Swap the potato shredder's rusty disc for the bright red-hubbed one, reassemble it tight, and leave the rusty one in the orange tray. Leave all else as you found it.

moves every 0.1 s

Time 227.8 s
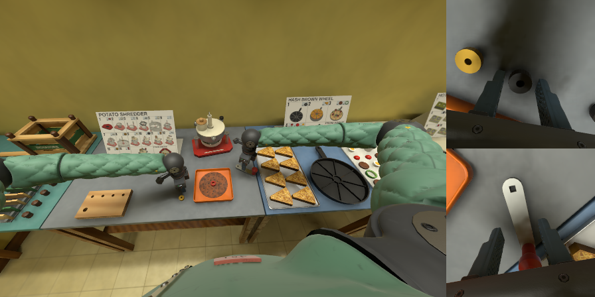C548 R534675371500600500552500585044e651588338 L449686344500600500470500595040e340587299 E486547

L499499498500500500460
L499499499
hold
hold
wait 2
L500489499
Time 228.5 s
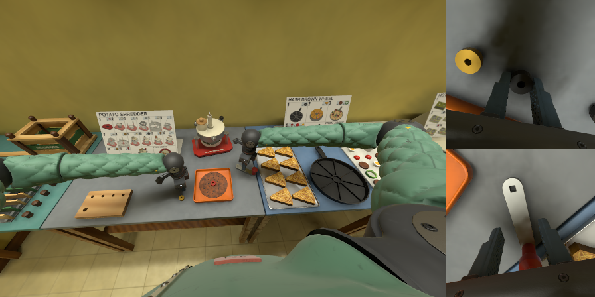C548 R534675371500600500552500585044e651588338 L449686344500600500470500595026e339587299 E486547

L500479502500497499500
L501473511500488499500
L502472520500479500500
L503467529500471501500e507492512
L503463535500464500500e510490515
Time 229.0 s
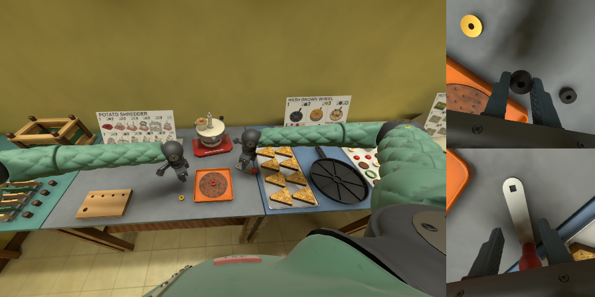C548 R534675371500600500552500585044e652588338 L450672353500600500444500583026e340582301 E486547

L504462537500462500500
L503461539501460500500
L504461538501461500500
L504461537500461500500
L504461537500461500500e517489520
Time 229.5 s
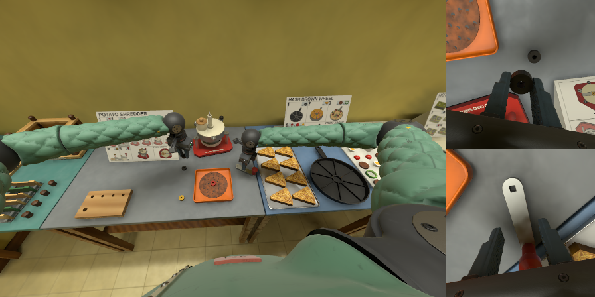C548 R534675371500600500552500585044e651588338 L452652374500600500403500525026e345577309 E486547

L504461537501461500500e517486520
L503460539501460500500
L503462538500461500500
L503461538500461500500
L504461538500461500500
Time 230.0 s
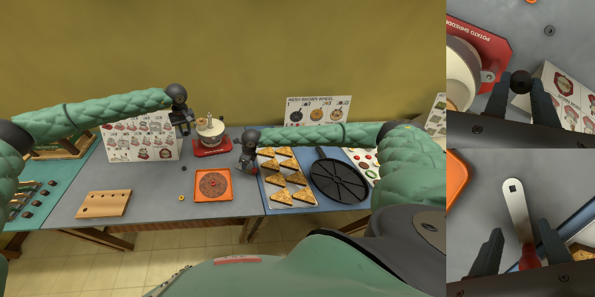C548 R534675371500600500552500585044e651588338 L454632394500600500411500454026e354570318 E486547

L504465540501459501500
L505471543501456501500
L505488546500454500500e534498525
L505505548500453500500e537504525
L504519545501456500500
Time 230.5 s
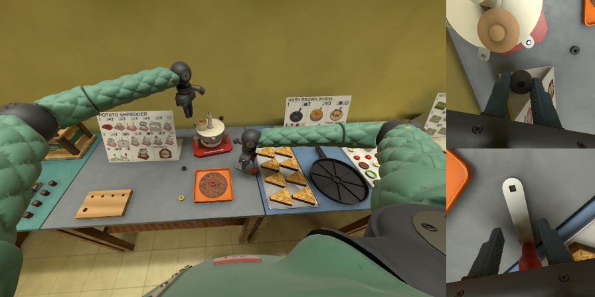C548 R534675371500600500552500585044e651588338 L457622419500600499474499404026e368566329 E486547

L504525539502463500500
L502523530501471500500
L501517520501480501500
L500509510501489500500
L500502502501496500500
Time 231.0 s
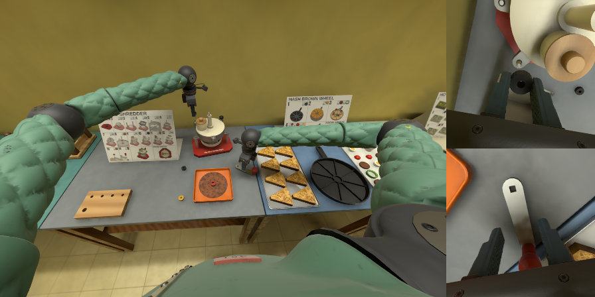C548 R533674370500600500552500585044e651588337 L459632433500600499521499402026e379571334 E486547

hold
hold
L499507499500497500500
L498517499500494500500
L498522499500493500500
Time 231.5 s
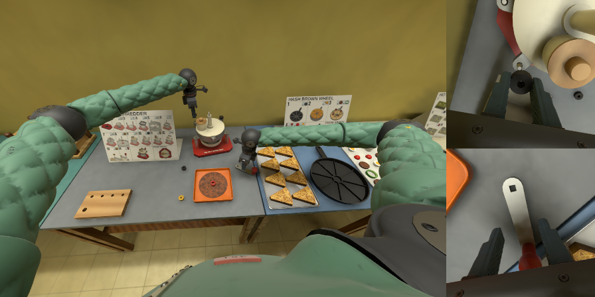C548 R533674370500600500552500585044e651588338 L459636434499600500526500403026e379573335 E486547

L498521499500492500500
L498517499
L499510498501498499500
L499508498
L499507498
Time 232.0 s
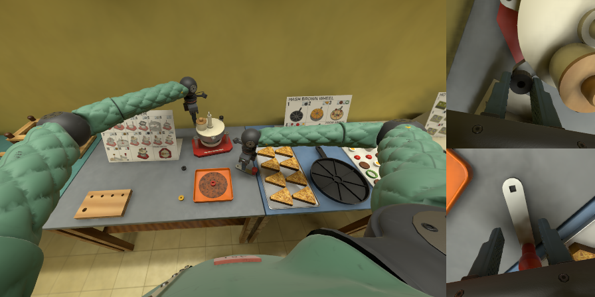C548 R533674370500600500552500585044e651588338 L458645434500600500534500406026e379578334 E486547

hold
L500500499
hold
hold
L500500499500523500500
L500500500500545500500
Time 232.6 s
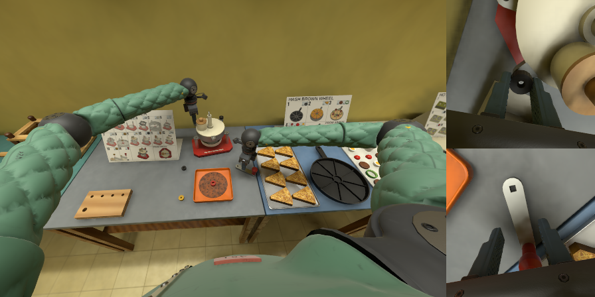C548 R533674371500600500552500585044e651588338 L458646434500600500522500402026e380578334 E486547

L500500500500555500500
L500500499500556500500
L500500499500555500500
L500500499500555500500
L500500499500555500500
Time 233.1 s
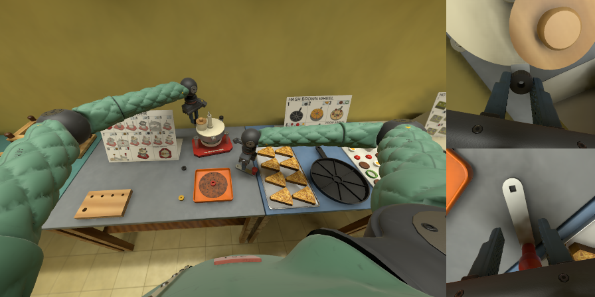C548 R533674371500600500552500585044e651588338 L458646435500600500437500422026e380576335 E486547

L501500498500556500500
L501500498501555500500
L501500498500556500500
L500500498500556500500
L500500497500555500500
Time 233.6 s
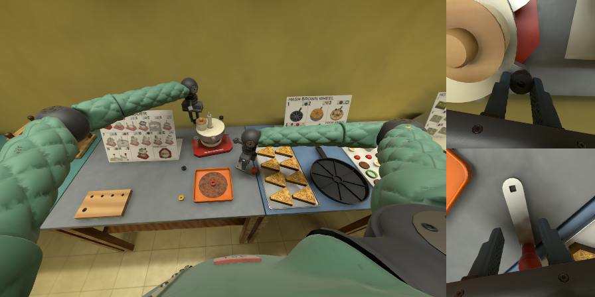C548 R533674370500600500552500585044e651588338 L459646435500600500403500524026e380573335 E486547

L500500497500555500500
L500500497500556500500
L500500497500554500500
L499500497500555500500
L499500497500555500500
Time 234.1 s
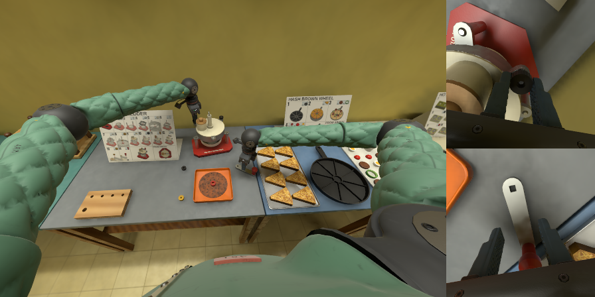C548 R533674370500600500552500585044e651588338 L459646434500600500469500595026e380572335 E486547

L499500497500556500500
L498500497500555500500
L498500498500555500500e508498504
L498500498500556500500
L498500498500555500500
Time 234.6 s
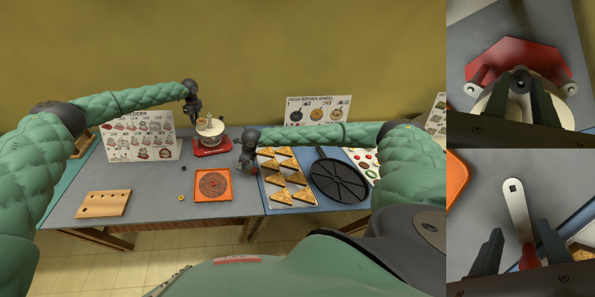C548 R533674371500600500552500585044e651588338 L459646434500600500565500576026e380569336 E486547

L498500498500555500500
L498500499500556500500
L498500499500555500500
L498500499500555500515
L498500499500541500508
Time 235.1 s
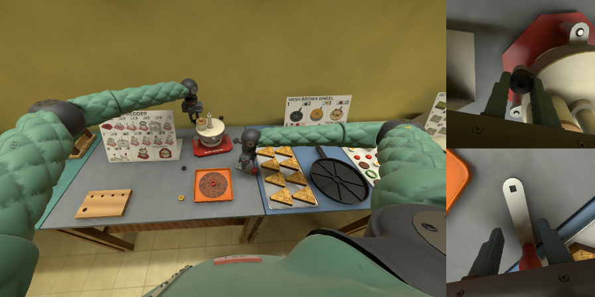C548 R533674371500600500552500585044e651588338 L459646434500600500600500495026e380569336 E486547

L499500499500518500500
L499500499500505500500
hold
L499497498500486500500
L499497498500464500500
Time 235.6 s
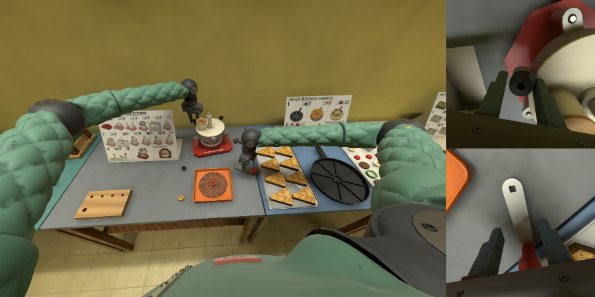C548 R533674370500600500552500585044e651588337 L459647433500600500597500476034e380569335 E486547

L499498498500450500500
L499499499500446500500
L499499499500445500500
L500499499500445500500
L500498499501446500500
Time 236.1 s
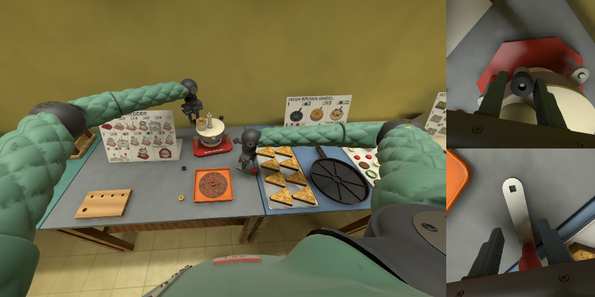C548 R533674370500600500552500585044e651588338 L459647434500600499580500559034e380570335 E486547

L499498499501446500500
L499498498500446500500
L499499498500446500500
L500499499500445500500e509505503
L500498499500445500500
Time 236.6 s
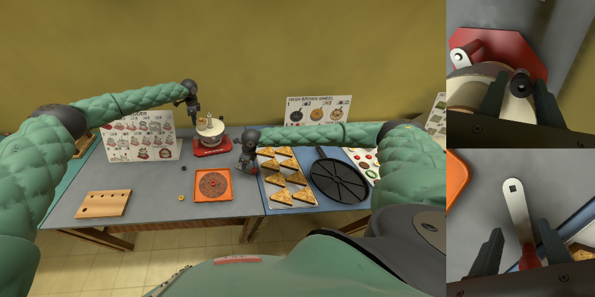C548 R533675370500600500552500585044e651588338 L459647434500600500482500598034e380572335 E486547

L500498499500445500500
L499499499501445500500
L499498499501445500500
L499497499500445500500
L499498499500445500500
